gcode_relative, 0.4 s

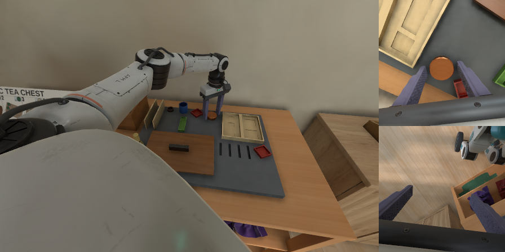R 250 -351 302, 0 0 -100, 0 100 0, 128. L 599 437 43, 0 0 -100, -98 20 0, 68. Base. Head 49 44. Camera 124 62 532, 47 54 -69, 75 -66 0

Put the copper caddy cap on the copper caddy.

T2 G91 G1 X0.4 Y-0.2 Z-1.6 A0.0 B0.0 C0.0 S28.0
